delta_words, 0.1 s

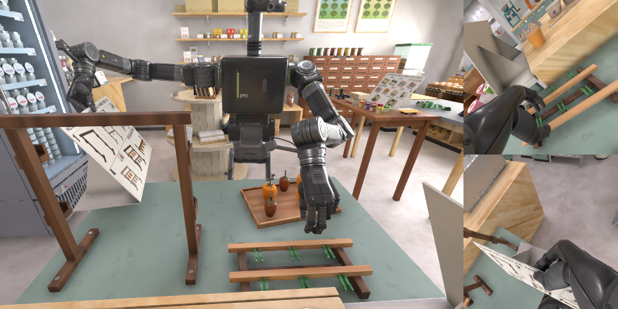R -482 172 720, 65 62 -43, -75 59 -29, 0, tips 15 38 124, 22 50 126, 5 51 125, -13 50 121, -28 48 109. L 186 376 408, 0 100 0, -5 0 100, 34, tips 15 -23 124, 24 -72 125, 6 -72 125, -10 -40 66, -22 -39 60. Base. Camera 491, 0 43 90, 100 1 0

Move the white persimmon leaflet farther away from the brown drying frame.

R left 22 up 4 near 1 cw 8t505538478i497477489m500491495r501495498l500500500 L down 1 tipaway 0 close 1t500500500m500500499r500500501l500500501 B500500500
